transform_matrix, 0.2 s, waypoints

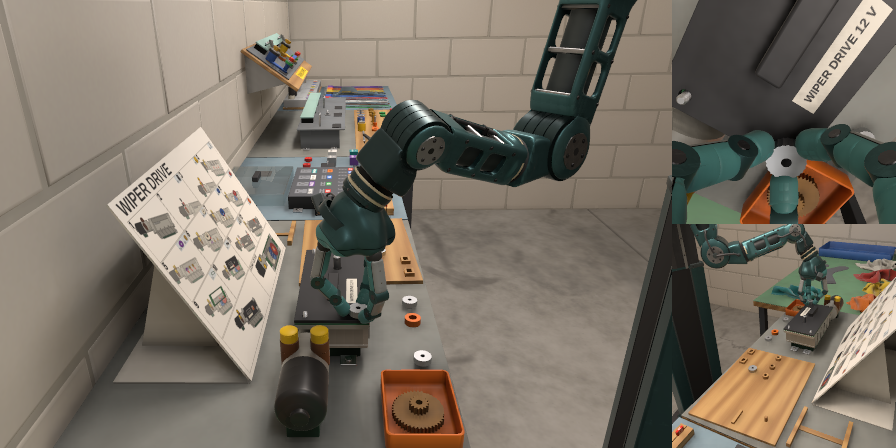R 336 313 954, -1 -1 -100, -91 -41 1, 19, tips 0 -16 151, 15 9 152, -17 10 152. Base. Camera 124 873 1329, 36 -85 -39, -92 -39 -2
matrix: 0.411 -0.912 -0.007 0.336 -0.912 -0.411 -0.007 0.313 0.004 0.009 -1.000 0.954; gripper: 0.019; thumb: 0.000 -0.016 0.151; index: 0.015 0.009 0.152; middle: -0.017 0.010 0.152
base: 0.000 0.000 0.000

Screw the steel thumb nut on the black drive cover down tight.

matrix: -0.037 -0.999 -0.008 0.336 -0.999 0.037 -0.003 0.312 0.003 0.008 -1.000 0.955; gripper: 0.003; thumb: 0.000 0.006 0.139; index: -0.012 -0.007 0.132; middle: 0.013 -0.007 0.132
base: 0.000 0.000 -0.001
